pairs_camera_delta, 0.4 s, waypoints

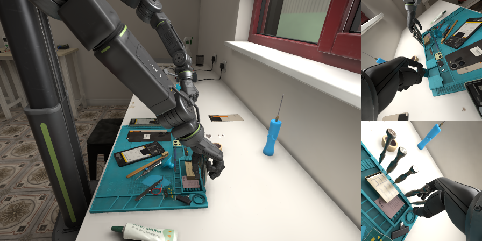R 64 141 536, -8 95 29, 97 0 25, 26, tips 13 20 105, 20 59 106, 6 59 106, -8 34 56, -18 33 49. L 19 -51 850, -8 89 44, -38 -43 82, 0, tips 28 -65 79, 24 -89 104, 5 -33 54, -8 -32 49, -18 -31 46. Base. Camera 1180, 2 -89 -45

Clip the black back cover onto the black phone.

R: position x=+1 y=-19 z=-9 grip=+1 thumb thumb_x=+0 thumb_y=+0 thumb_z=+0 index index_x=+0 index_y=+0 index_z=+0 middle middle_x=+0 middle_y=+0 middle_z=+0 little little_x=+0 little_y=+0 little_z=+0 | L: position x=+0 y=+0 z=+0 rotation rx=-0.1 ry=+0.0 rz=+0.0 thumb thumb_x=+0 thumb_y=+0 thumb_z=+0 index index_x=+0 index_y=-3 index_z=-2 middle middle_x=+0 middle_y=+0 middle_z=+0 ring ring_x=+0 ring_y=+0 ring_z=+0 little little_x=+0 little_y=+0 little_z=+0 | base forward=+0 left=+0 turn_left=+0.0
